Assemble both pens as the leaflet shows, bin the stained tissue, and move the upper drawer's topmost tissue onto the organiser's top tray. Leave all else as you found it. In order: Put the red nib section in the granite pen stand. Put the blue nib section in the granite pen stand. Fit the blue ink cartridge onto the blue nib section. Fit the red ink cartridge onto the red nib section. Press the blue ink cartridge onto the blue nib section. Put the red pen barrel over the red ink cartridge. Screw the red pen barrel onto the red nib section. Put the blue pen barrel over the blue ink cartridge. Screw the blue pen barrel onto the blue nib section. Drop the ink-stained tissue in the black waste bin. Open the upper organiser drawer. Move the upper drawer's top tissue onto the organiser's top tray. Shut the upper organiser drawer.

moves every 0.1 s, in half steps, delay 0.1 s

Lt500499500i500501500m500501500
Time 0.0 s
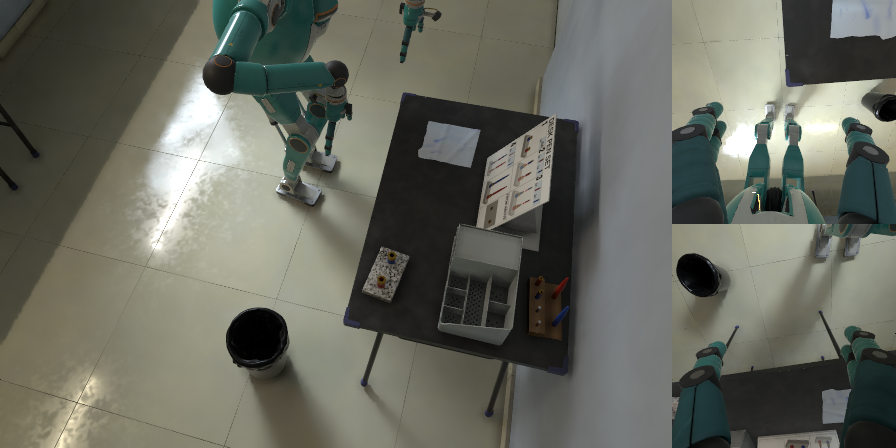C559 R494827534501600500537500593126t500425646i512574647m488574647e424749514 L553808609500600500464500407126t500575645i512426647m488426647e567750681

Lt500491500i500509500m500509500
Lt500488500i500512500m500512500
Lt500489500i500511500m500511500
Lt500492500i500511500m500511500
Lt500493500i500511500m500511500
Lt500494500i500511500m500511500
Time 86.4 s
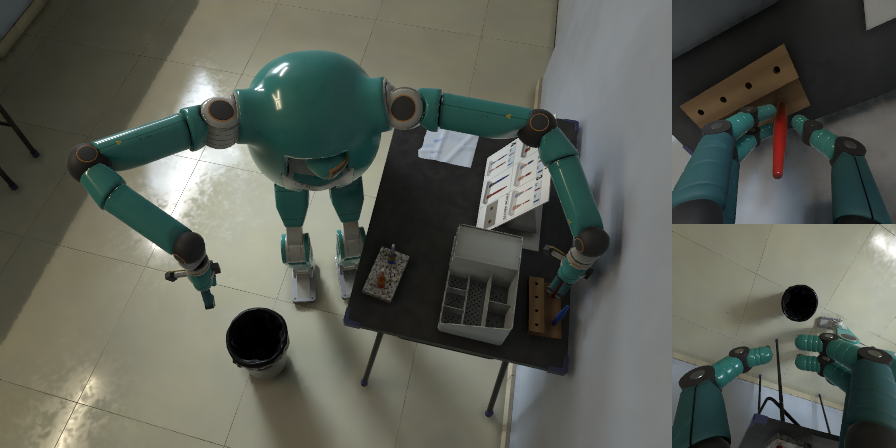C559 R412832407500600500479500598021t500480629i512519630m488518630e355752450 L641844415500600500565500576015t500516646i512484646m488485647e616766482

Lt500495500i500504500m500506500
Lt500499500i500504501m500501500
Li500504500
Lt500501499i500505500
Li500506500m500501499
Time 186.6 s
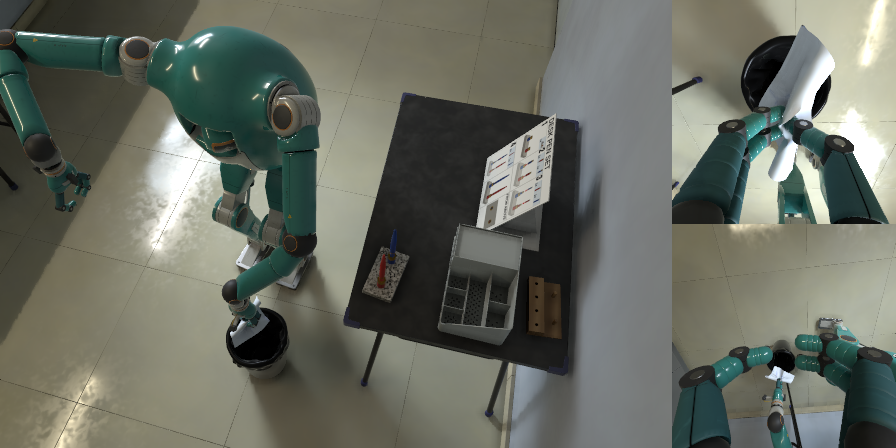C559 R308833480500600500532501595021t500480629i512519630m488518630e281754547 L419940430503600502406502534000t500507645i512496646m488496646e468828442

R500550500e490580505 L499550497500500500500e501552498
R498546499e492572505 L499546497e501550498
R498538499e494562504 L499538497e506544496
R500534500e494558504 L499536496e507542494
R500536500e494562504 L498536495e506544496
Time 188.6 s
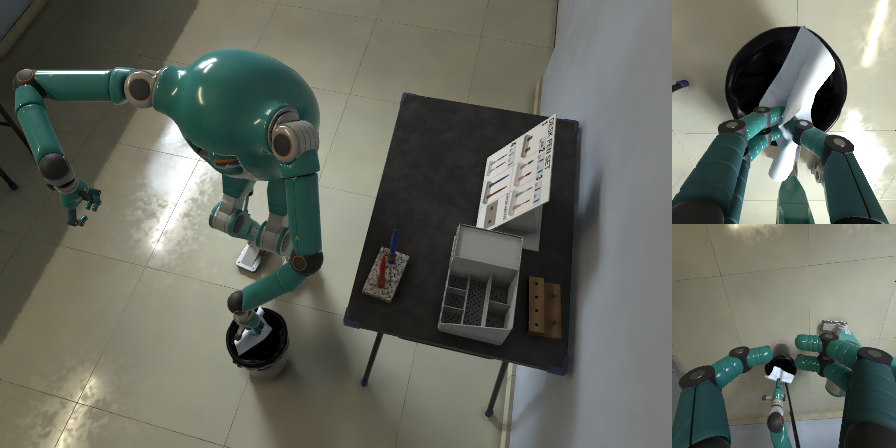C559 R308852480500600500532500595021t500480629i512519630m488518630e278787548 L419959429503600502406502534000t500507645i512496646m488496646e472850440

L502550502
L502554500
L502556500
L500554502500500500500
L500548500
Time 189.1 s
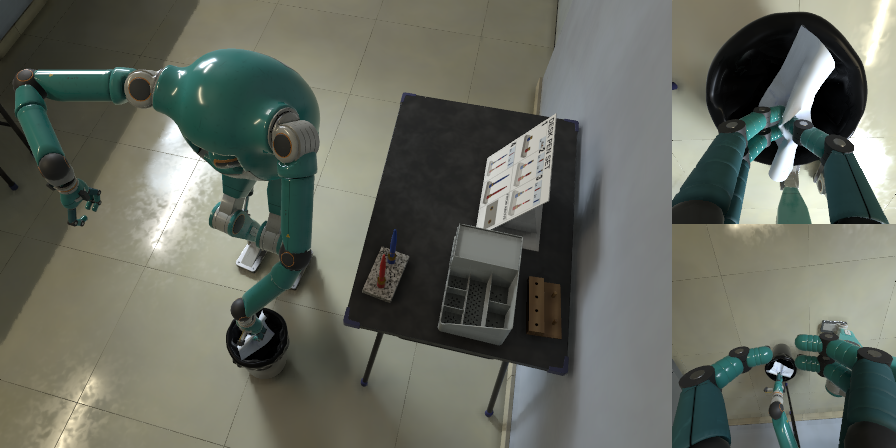C559 R308852480500600500532500595021t500480629i512519630m488518630e278787548 L420973429503600502406502535000t500507645i512496646m488496646e463857447

L500538500
L502522500
hold
hold
hold
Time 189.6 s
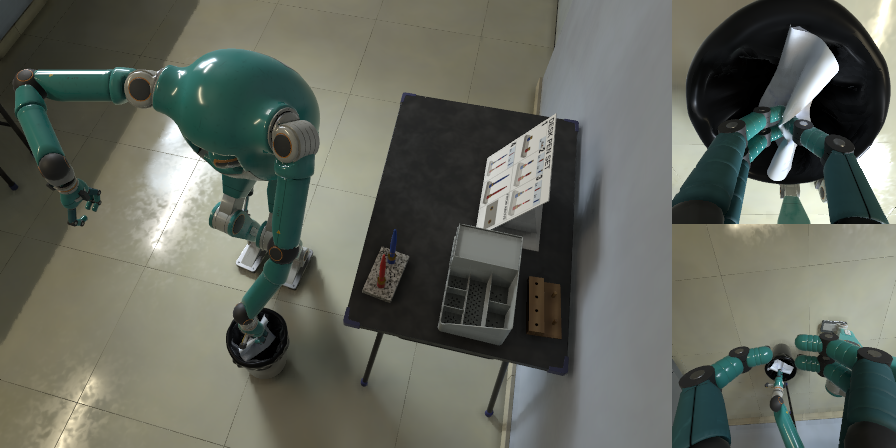C559 R308852480500600500532500595021t500480629i512519630m488518630e278787548 L420979430503600502406502535000t500507645i512496646m488496646e453860454

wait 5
Lt500479488i500516492m500516492
Lt500492494i500504496m500504496
Lt500513500i500485500m500485500
Lt500521500i500479500m500479500
Lt500527501i500477501m500477501
Lt500516501i500483501m500482501
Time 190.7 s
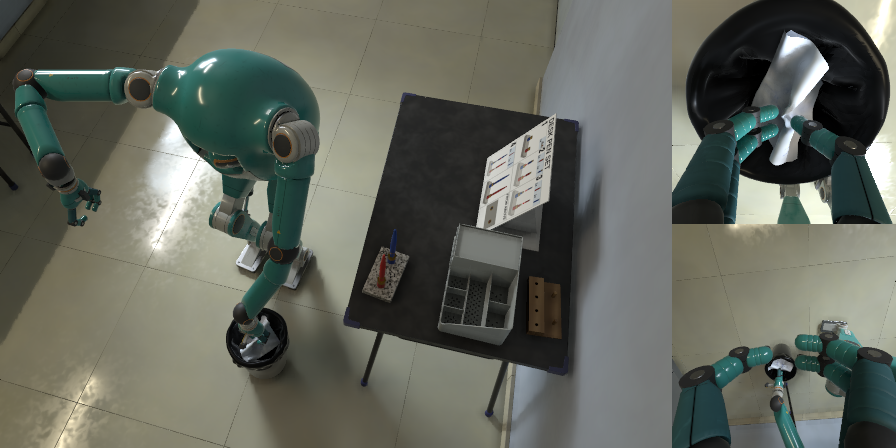C559 R308852480500600500532500595021t500480629i512519630m488518630e277787548 L420979430503600502406502535022t500521645i512482646m488482646e454860454

Li500491500m500490500
Li500496500m500496500
hold
hold
hold
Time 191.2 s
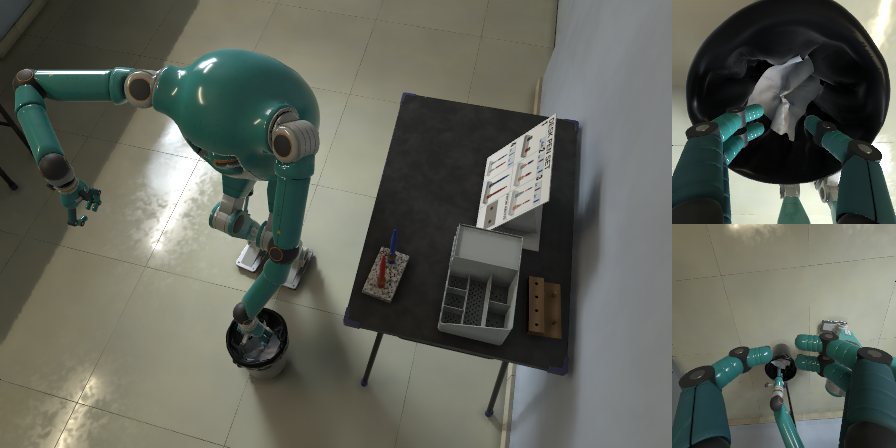C559 R308852480500600500532500595021t500480629i512519630m488518630e277787548 L420979430503600502406502535046t500532645i512470646m488470646e454860454

hold
hold
hold
hold
hold
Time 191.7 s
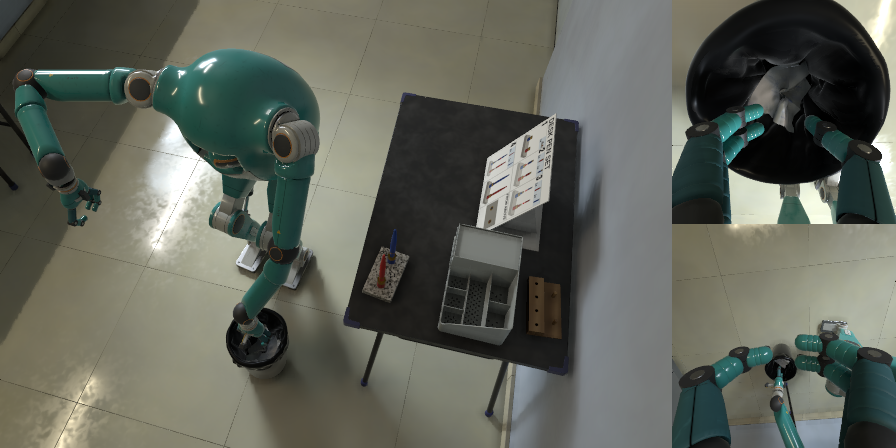C559 R308852480500600500532500595021t500480629i512519630m488518630e277787548 L420979430503600502406502535046t500532645i512470646m488470646e454860454

hold
hold
hold
hold
hold
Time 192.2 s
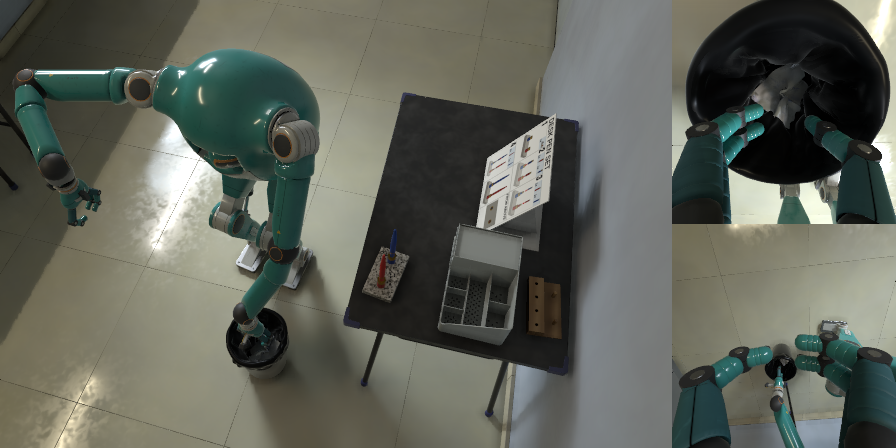C559 R308852480500600500532500595021t500480629i512519630m488518630e277787548 L420979430503600502406502535046t500532645i512470646m488470646e454860454

hold
hold
hold
hold
hold
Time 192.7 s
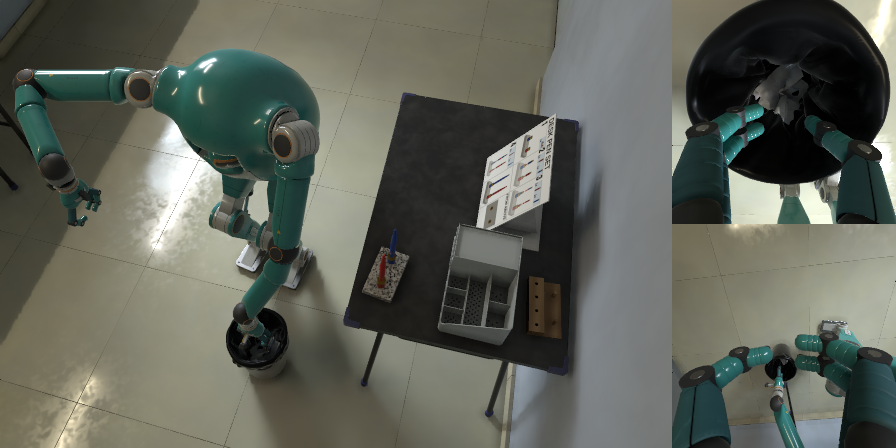C559 R308852480500600500532500595021t500480629i512519630m488518630e278787548 L420979430503600502406502535046t500532645i512470646m488470646e454860454

hold
hold
hold
hold
hold
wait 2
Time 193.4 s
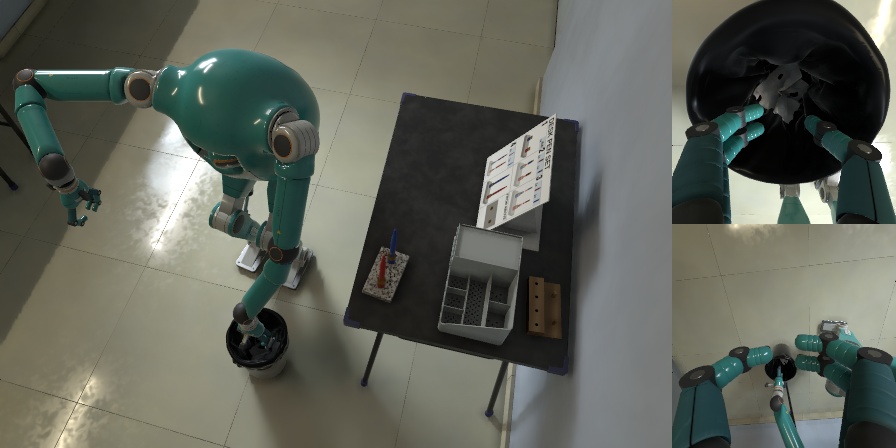C559 R308852480500600500532500595021t500480629i512519630m488518630e277787548 L420979430503600502406502535046t500532645i512470646m488470646e454860454

hold
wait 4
L500474500t500504500i500495500m500495500
L500444500t500513500i500487500m500487500
R500500500 L499420492t500520500i500479500m500479500
L492406487t500522500i500475500m500474500
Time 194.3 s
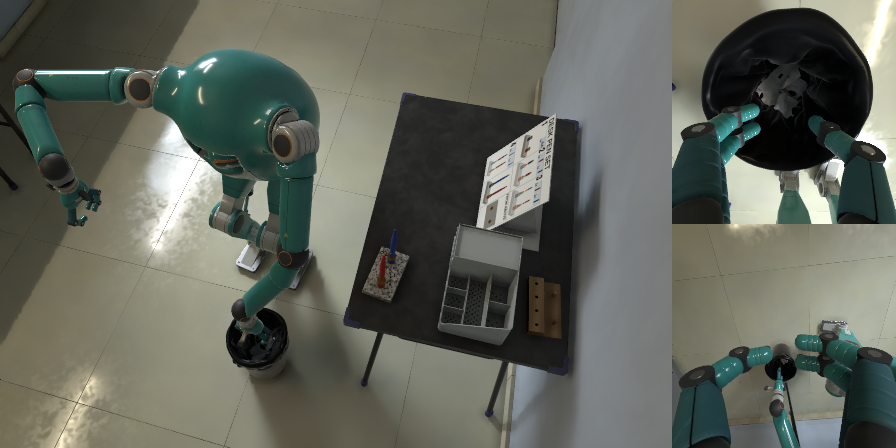C559 R308852480500600500532500595021t500480629i512519630m488518630e277787548 L420971429503600502406502535060t500539646i512462647m488462647e461858448

L489398478t500527500i500477500m500475500
L484396471t500522501i500479501m500476500
L486396472t500517499i500487500
L488396472i500490499
L490394472t500504499m500498500
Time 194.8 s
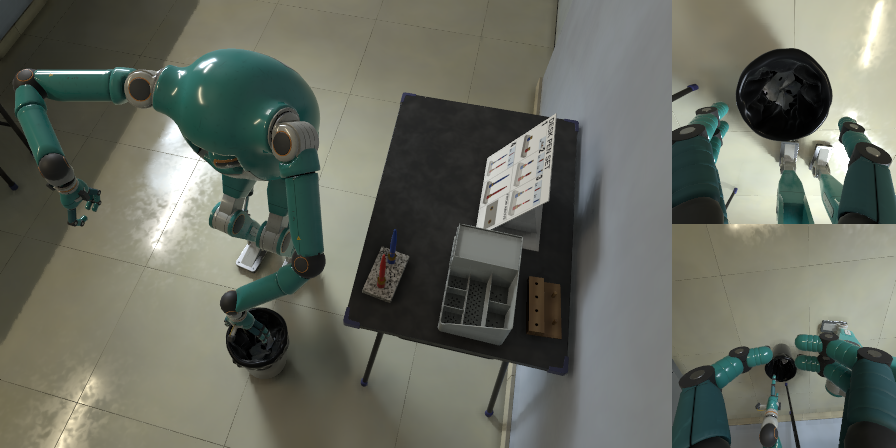C559 R308852480500600500532500595021t500480629i512519630m488518630e278787548 L416944423503600502406502534126t500573646i512430647m488427647e473844434

L494394475
L498394475
L501394478
L505394481500502500500
L509394481
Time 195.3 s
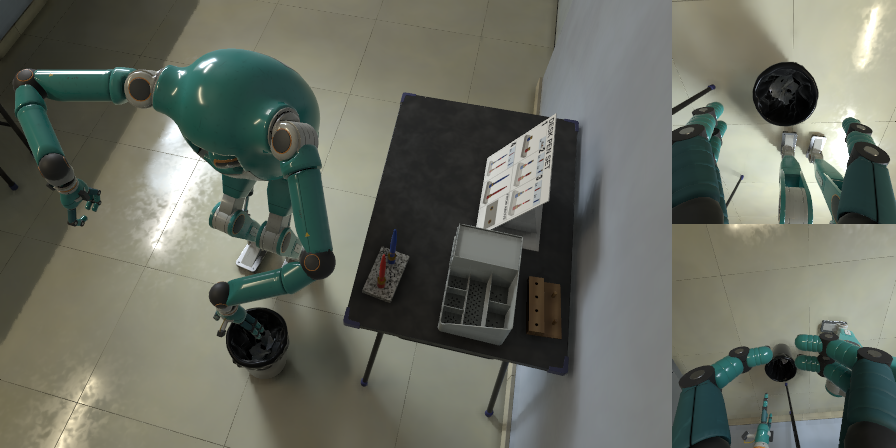C559 R308852480500600500532500595021t500480629i512519630m488518630e278787548 L416911416502600501406502535126t500576645i512426646m488426647e482825425

L513394484
L516394486
L522396487
L526396488
L531396493
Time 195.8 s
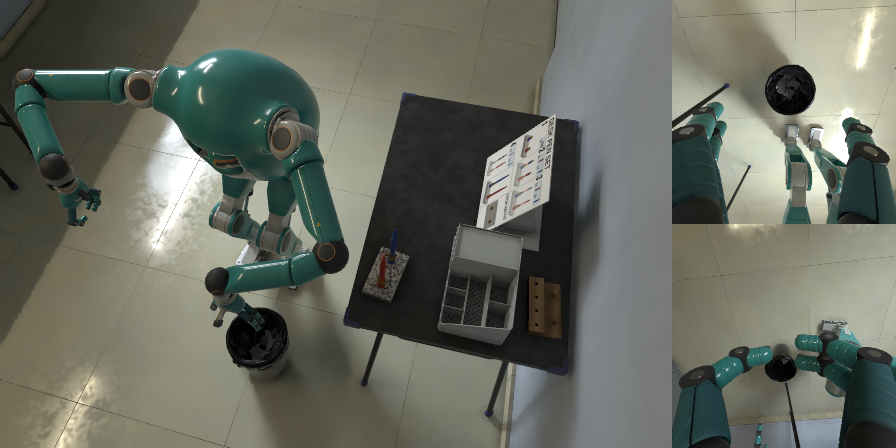C559 R308852480500600500532500595021t500480629i512519630m488518630e278787548 L420885413502600501406502535126t500576645i512426646m488426647e489812422

L535398495500500500500
L539400496
L543400498e543432512
L548404501
L552406504502500500500
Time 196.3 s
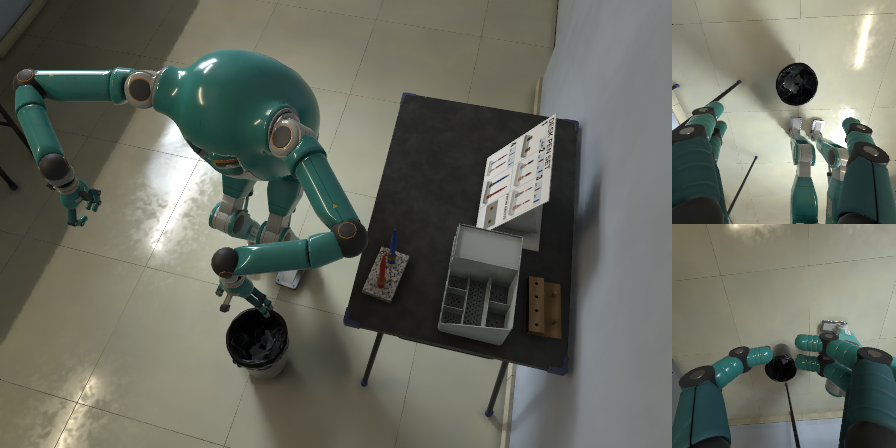C559 R308852480500600500532500595021t500480629i512519630m488518630e277788548 L430857412502600501406501535126t500576645i512426646m488426647e501795424

L556408506
L562410507500500500500
L565414510
L569418512
L575422515
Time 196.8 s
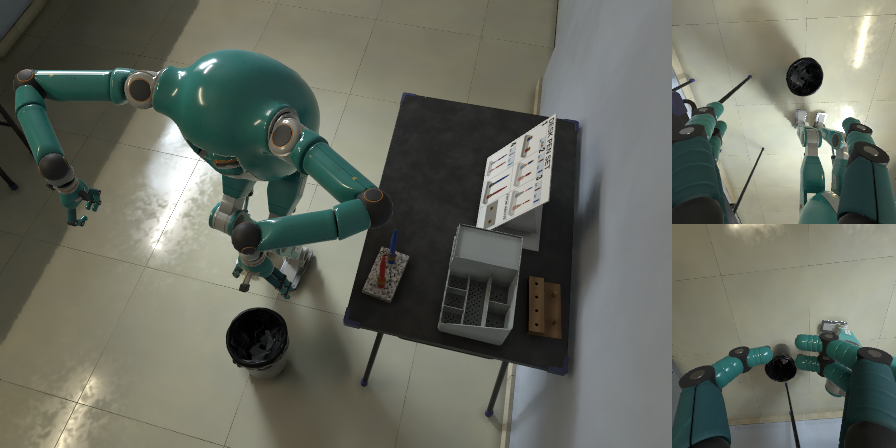C559 R308852480500600500532500595021t500480629i512519630m488518630e278788548 L449830415501600500406501535126t500576645i512426646m488426647e519776438

L577430515500500500500
L569448512
L555468508
L532484503502500500500
hold
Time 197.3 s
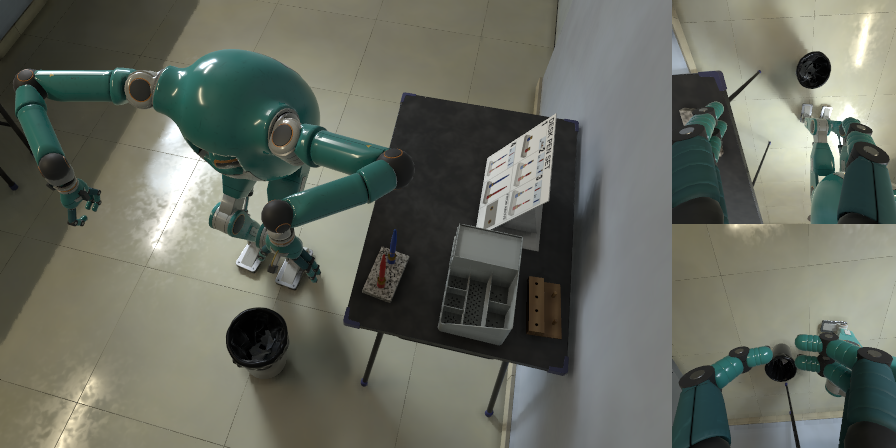C559 R308852480500600500532500595021t500480629i512519630m488518630e277788548 L465817418500600500406500535126t500576645i512426646m488426647e529765454

hold
L500502500
B500500501
B496498508
B490495523
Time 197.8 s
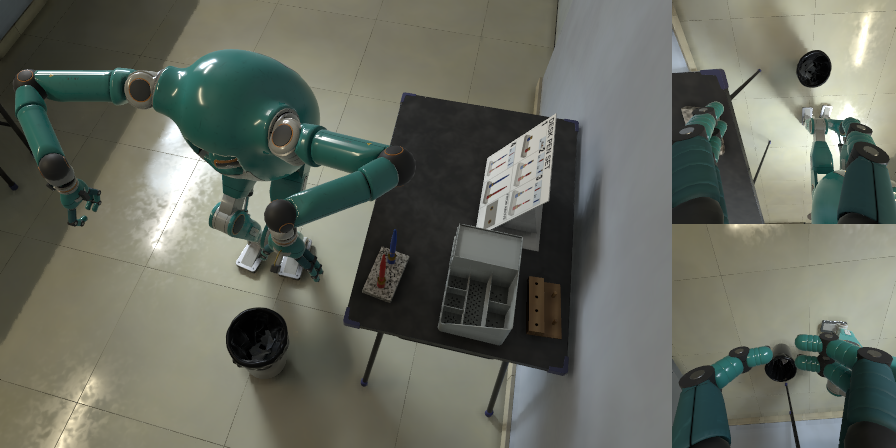C559 R309852480500600500531500595021t500480629i512519630m488518630e277788548 L466818418500600501406500534126t500576645i512426646m488426647e530765456

B483491539
B477487553
B473484563
B472483567
B473484565
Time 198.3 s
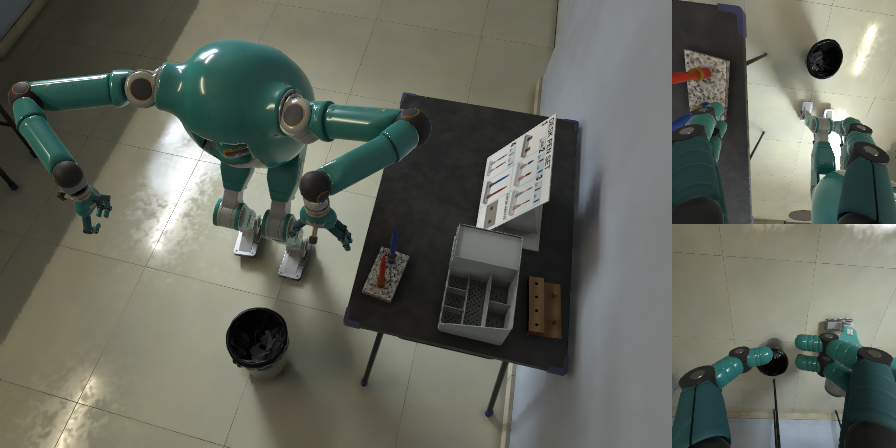C559 R320852473500600500513500599021t500480629i512519630m488518630e278788536 L486817441500600501401500517126t500576645i512426646m488426647e541765484

B475486559
B479489548
B486492533
L499500497500500500500 B494496516
L500502496
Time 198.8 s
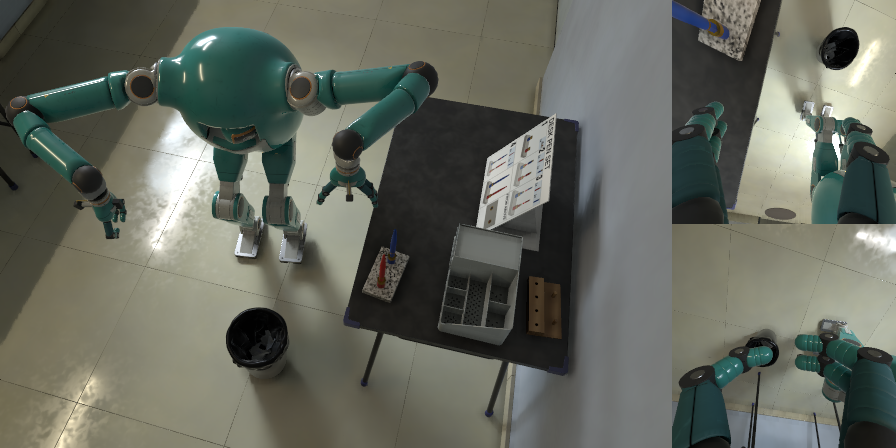C559 R333852469500600499495501600021t500480629i512519630m488518630e280788522 L502817467500600500400500499126t500576645i512426646m488426647e549765523

hold
hold
hold
hold
hold
L512498495500478500500
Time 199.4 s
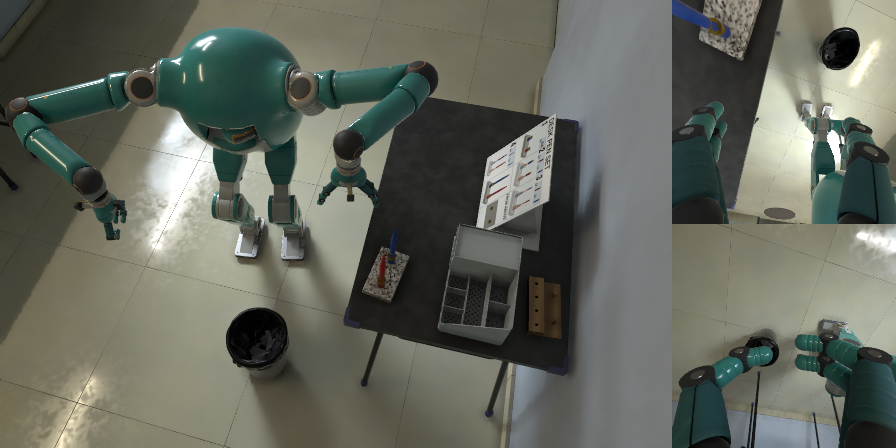C559 R333852469500600500495500600021t500480629i512519630m488518630e280788521 L502817466500600500400500499126t500576645i512426646m488426647e549765524

L526496491500454500500
L539492492503434499500
L550490494503420499500
L558486499501414498500
L564484504501414498500
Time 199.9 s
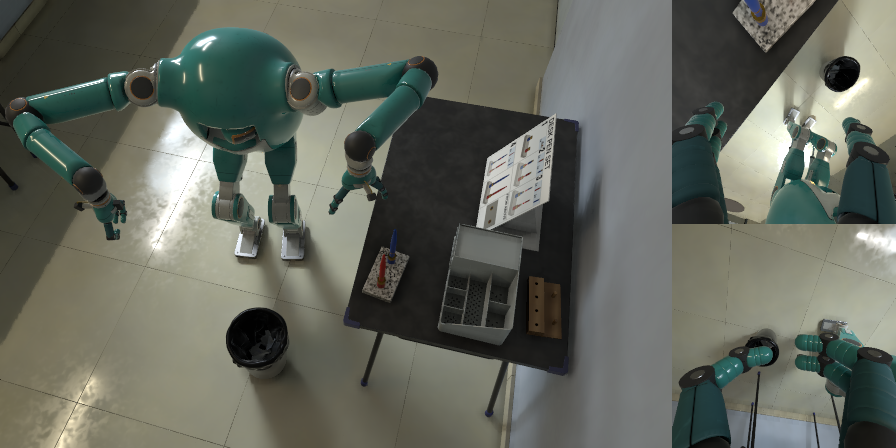C559 R333852468500600500495500600021t500480629i512519630m488518630e280788521 L510816465500600502411500454126t500576645i512426646m488426647e549763527

L567482508503414499500
L568482509503412499500e495484536
L570484510503412499500e496486532
L569486507503414499500e494486527
L567490503503414499500e494486519
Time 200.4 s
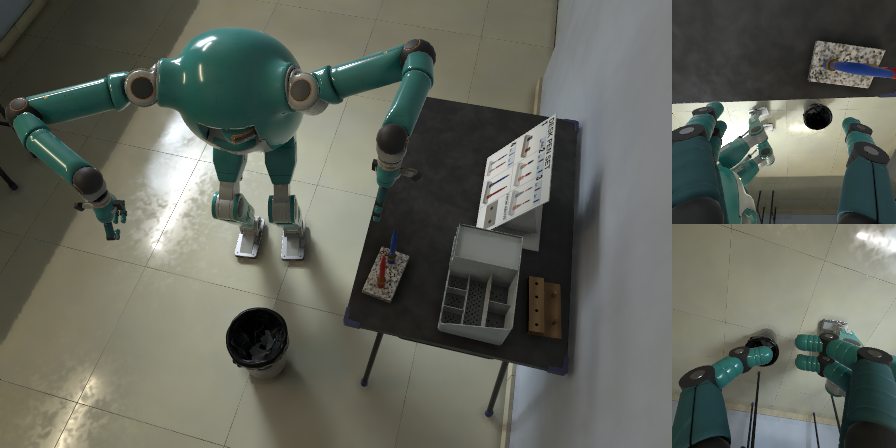C559 R333852469500600500495500600021t500480629i512519630m488518630e280788521 L528811467498600502474502403126t500576645i512426646m488426647e547758538

L564494500501412498500e494488510
L560500492502412497500e497492501
L555508485504414498500e500498488
L549516475503414499500e502506476
L540524465503414499500
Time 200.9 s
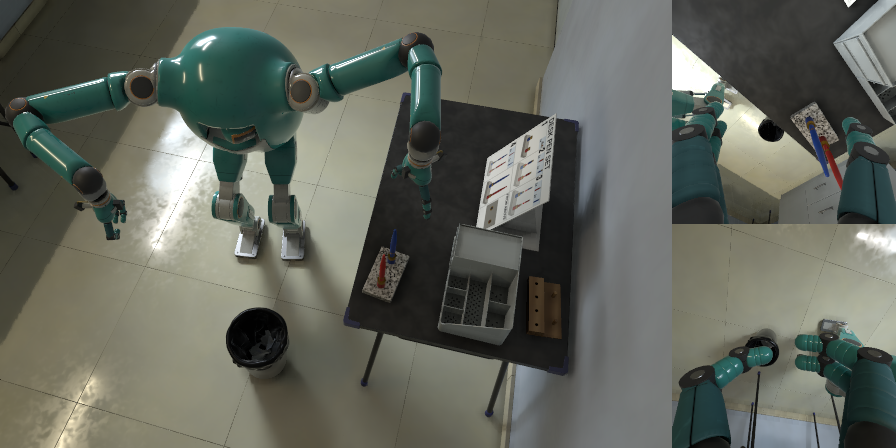C559 R333852469500600499495501600021t500480629i512519630m488518630e280788521 L546810466497600502554504416126t500576645i512426646m488426647e546756539

L530534451503414499500
L522542441501422498500
L511540444501450498500
L504532456501478498500
L500518475
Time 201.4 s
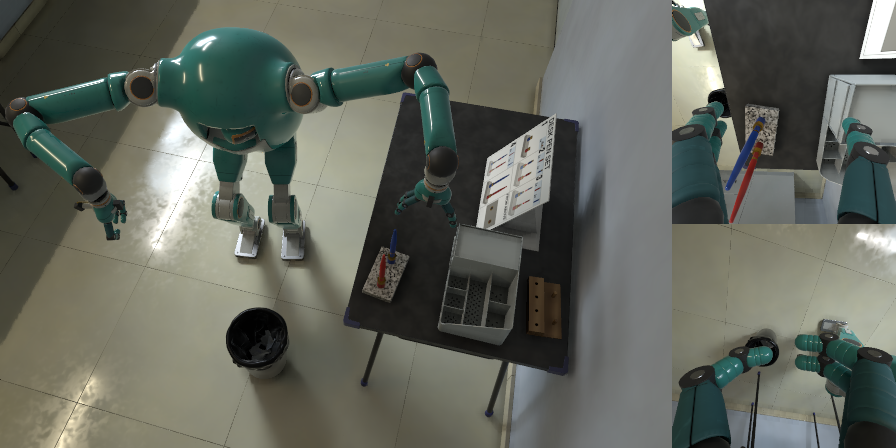C559 R333852468500600500495500600021t500480629i512519630m488518630e280788521 L553819453495600502595505471126t500576645i512426646m488426647e548763526

hold
hold
hold
L501516498
L501534498500498500500
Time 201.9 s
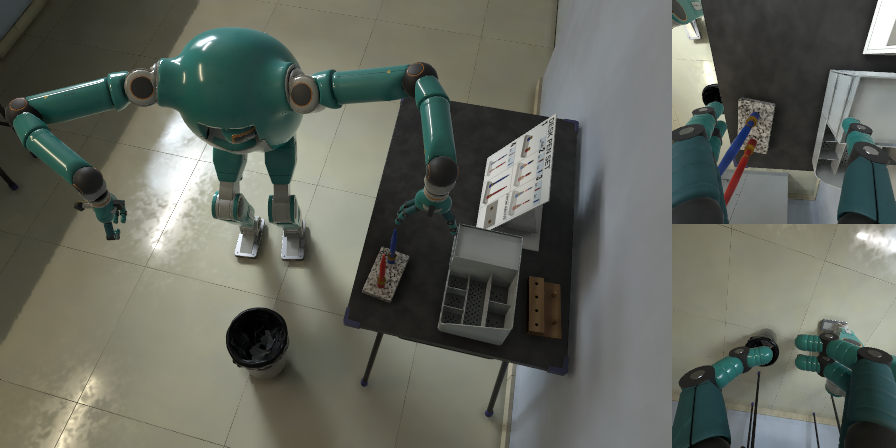C559 R333852469500600500495500600021t500480629i512519630m488518630e280788521 L553822450496600502596504473126t500576645i512426646m488426647e549766523

L501536498
L502530497
L501522498
L502518501
L502514501
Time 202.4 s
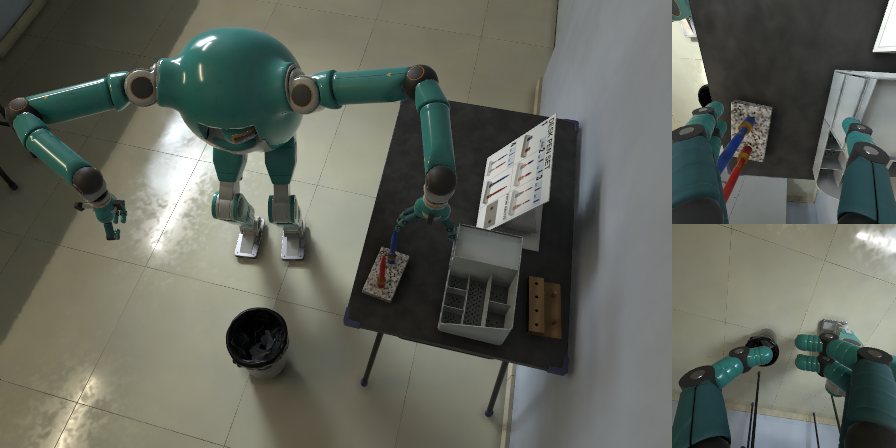C559 R333852469500600500495500600021t500480629i512519630m488518630e280788521 L554830450496600502596504474126t500576645i512426646m488426647e549767522

L500512500
L500510500
hold
L501508498501500503500t500498501
hold
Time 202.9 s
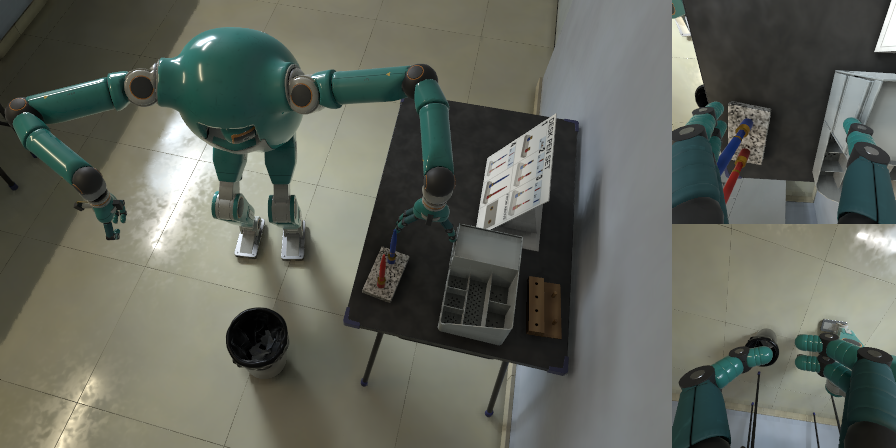C559 R333852469500600499495501600021t500480629i512519630m488518630e280788521 L554831450498600501597503474126t500576645i512426646m488426647e549766523

L500506500
L491508504t500498501
L480508507t500497501
L474506509
L473504508t500494502
L473506508t500493503
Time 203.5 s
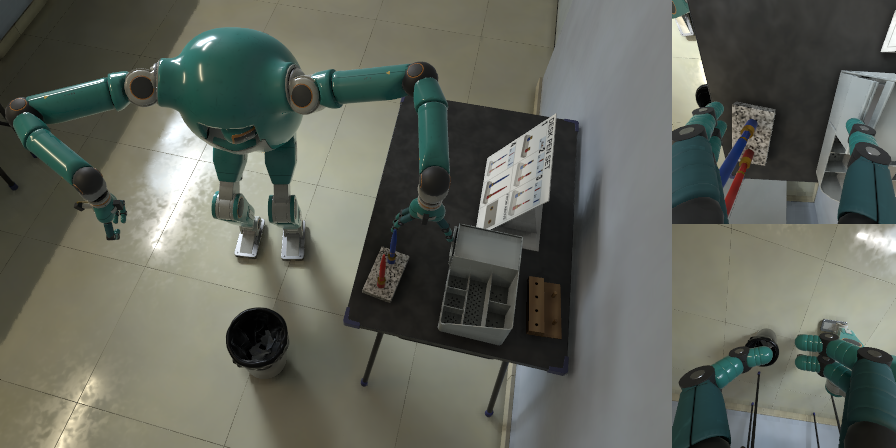C559 R333852469500600500495500600021t500480629i512519630m488518630e280788521 L550832451498600501597502474126t500579644i512426646m488426647e548765524

L475504507t500492503
L486492504
L500480500t500492503
L519482495t500496502
L528490491t500502499
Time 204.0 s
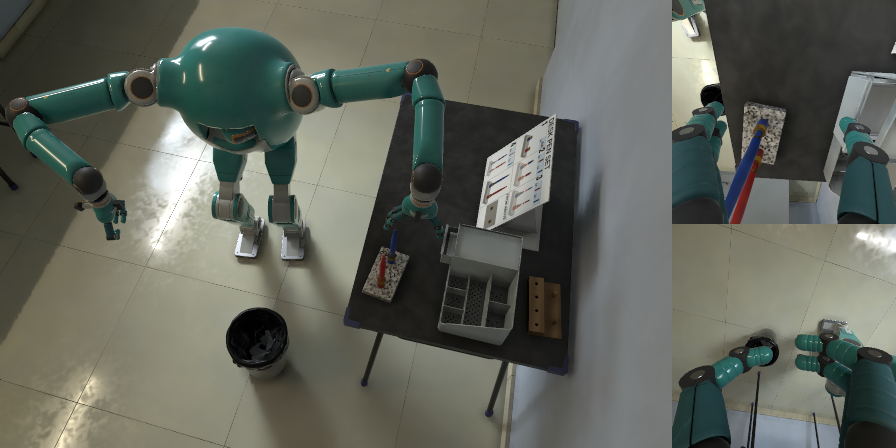C559 R333852469500600500495500600021t500480629i512519630m488518630e280788521 L547830452497600501597503474126t500572647i512426646m488426647e548764525

L520498493t500504499
hold
Lt500502499
hold
L502502501499500497500
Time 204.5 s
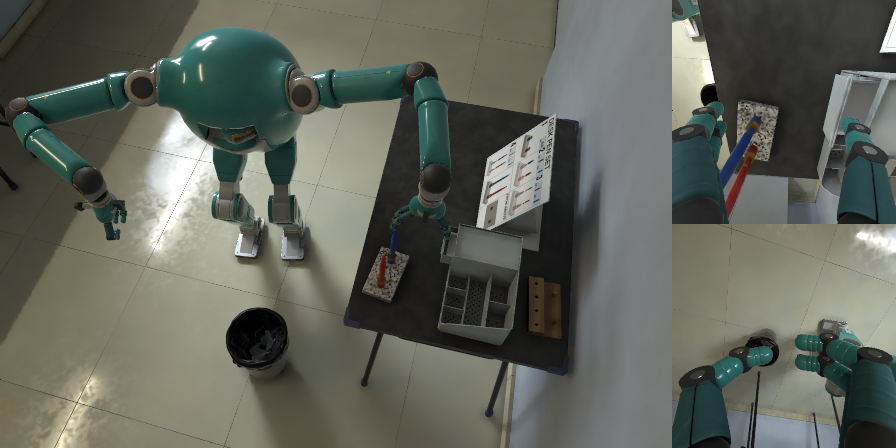C559 R333852469500600500495500600021t500480629i512519630m488518630e280788521 L551829450496600501596504474126t500574646i512426646m488426647e548765524

L504512500494500483500
L505526498492500470500
L503534499494500478500
L498532499
L489520503
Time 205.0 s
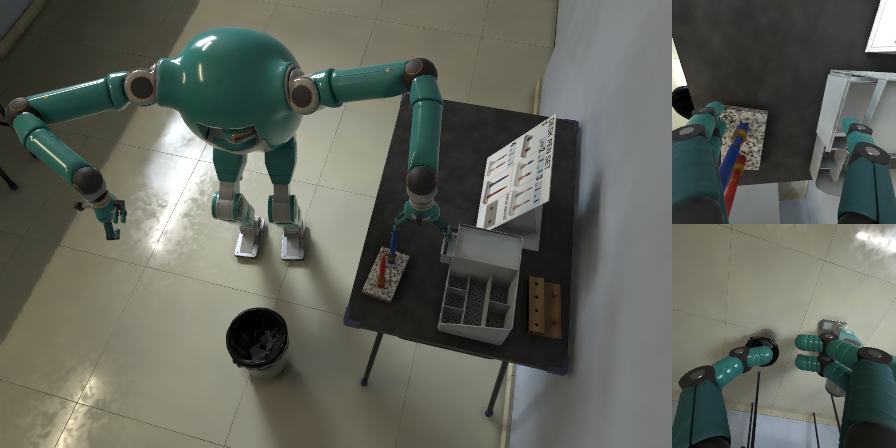C559 R333852469500600500495500600021t500480629i512519630m488518630e280788521 L552835450511599497596488474126t500575645i512426646m488426647e548764525

L473508508500500500500
L455500514
L443498516
L437500517e502500505
L437500517
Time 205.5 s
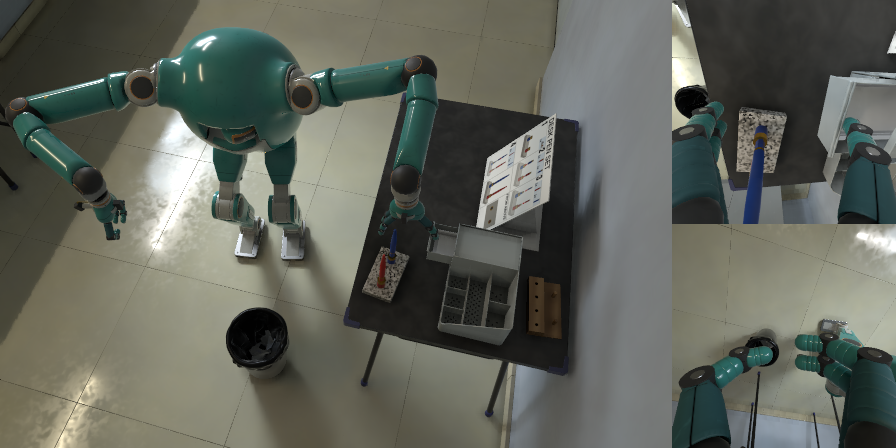C559 R333852469500600500495500600021t500480629i512519630m488518630e280788521 L540836453512599497596488474126t500575645i512426646m488426647e548762526

L440500517
L444500517
L454500513
L467498509
L492488502
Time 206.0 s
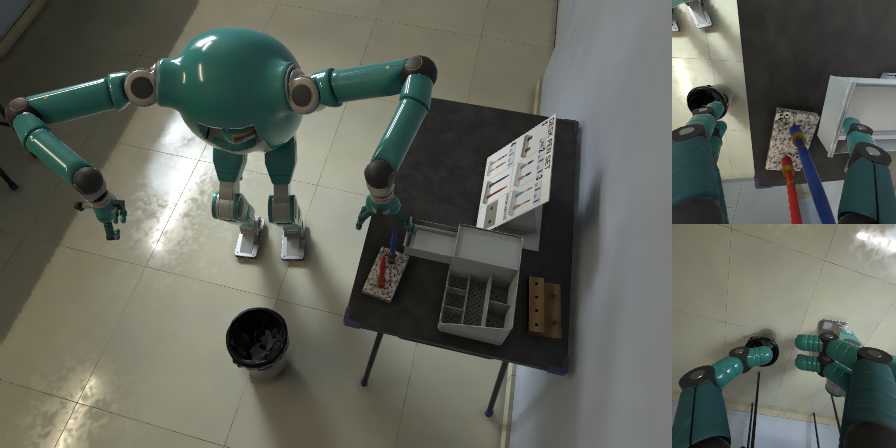C559 R333852469500600500495500600021t500480629i512519630m488518630e280788521 L527836457512599497596488474126t500575645i512426646m488426647e548763526

L511474497
L516464495
L511462497
L504476498
hold
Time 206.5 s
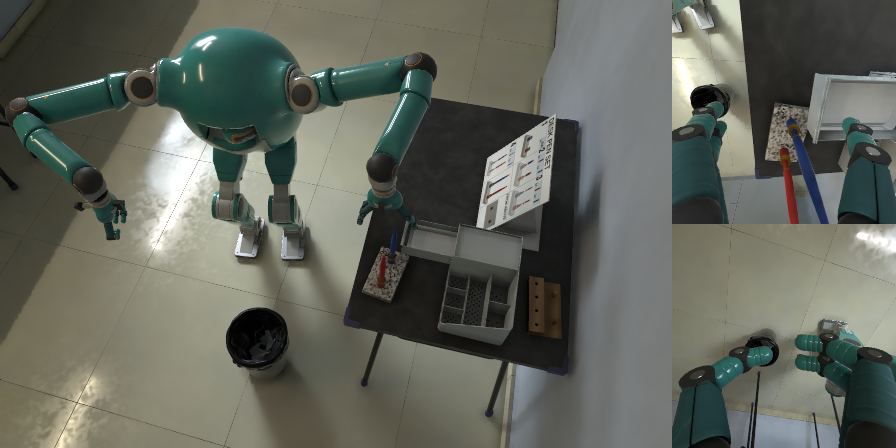C559 R333852469500600500495500600021t500480629i512519630m488518630e280788521 L528828456511599497596489474126t500575645i512426646m488426647e548761527

hold
L502500501
Lt500495500i500505500m500504500
L508502498501500503500t500487500i500512500m500512500
L512502495502500508500t500488500i500512500
L515502494503500511500t500490500i500511500m500510499
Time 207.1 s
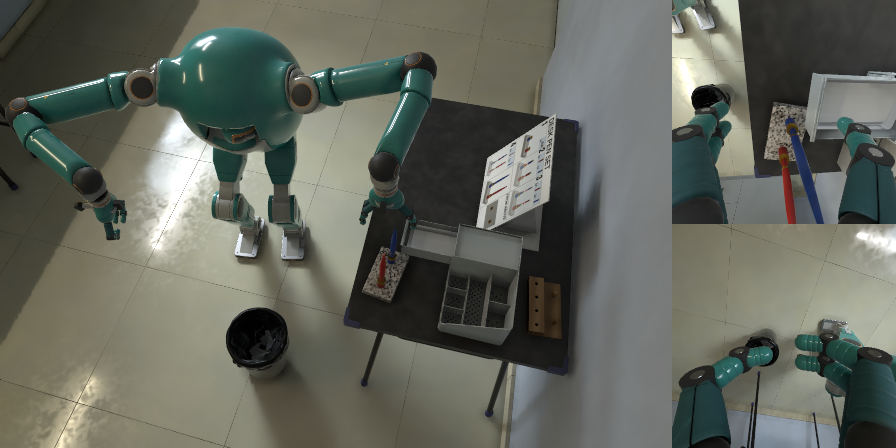C559 R333852469500600500495500600021t500480629i512519630m488518630e280788521 L530828456508600498596491474111t500564646i512437647m488436647e548761528

L516504495501500510500t500493500i500504500m500504499
L515504497502500508500t500495500i500505500m500504500
L515504497504500509500t500501500i500502500m500501500
L515504494504500509500t500496502i500509501m500509501
L515504494501500510500t500499500i500502500m500503500
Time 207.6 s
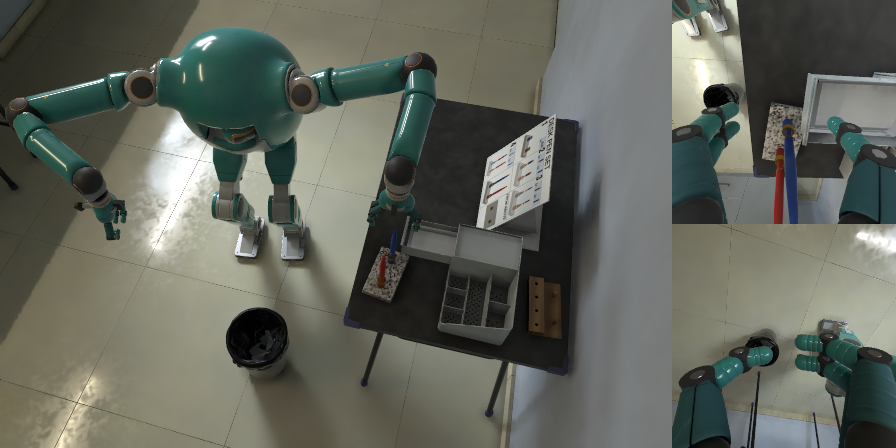C559 R333852469500600500495500600021t500480629i512519630m488518630e280788521 L533829455500600500597500474100t500559646i512443647m488442647e548761528

L516504495501500510500t500493500i500506500m500506500
L515504497504500509500t500500499i500498500m500498500
L514504496504500509500
L515504494501500510500i500497500m500498500
L516504495501500510500
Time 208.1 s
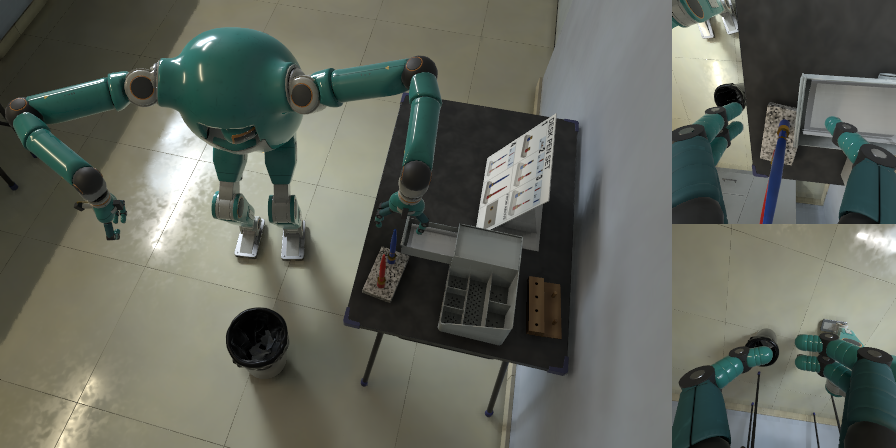C559 R333852468500600500495500600021t500480629i512519630m488518630e280788521 L538830454490599502596511474094t500556646i512446647m488445647e548763526

L514504496502500508500
L508502498502500505500
hold
hold
hold
L506514506
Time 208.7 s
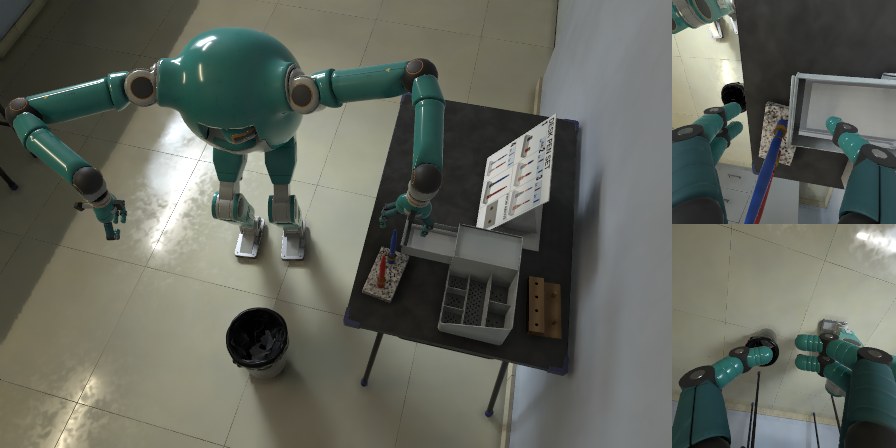C559 R333852469500600500495500600021t500480629i512519630m488518630e280788521 L540831453485599503595515474095t500556646i512445647m488445647e548764525

L509528512
L508532514
L507526511
L505516507
hold
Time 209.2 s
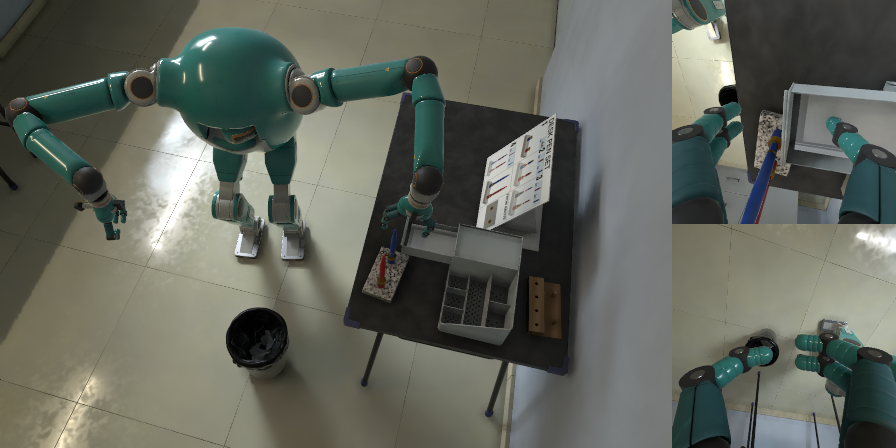C559 R333852469500600500495500600021t500480629i512519630m488518630e280788521 L541837456485599503595515474095t500556646i512445647m488445647e548763526

hold
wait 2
L501506498
L501512498
L502510501
L500504500
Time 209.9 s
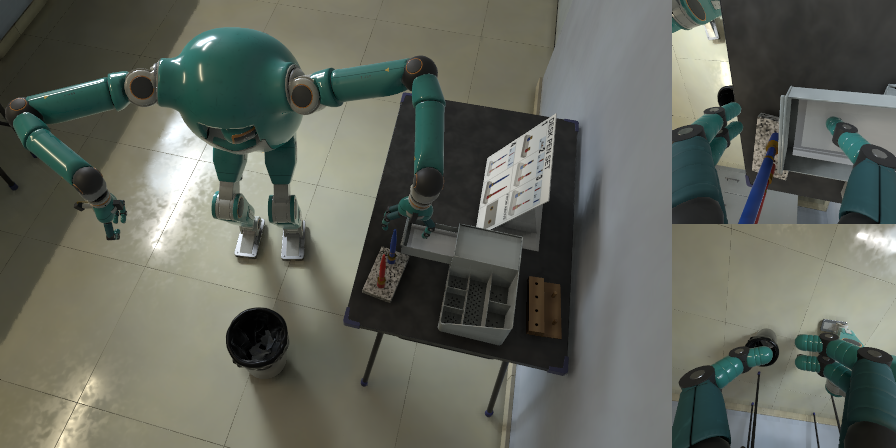C559 R333852469500600500495500600021t500480629i512519630m488518630e280788521 L542839456485599503595515474095t500556646i512445647m488445647e548763526

hold
hold
L500502500
hold
L500502500
hold
Lt500500499
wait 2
L500502500
hold
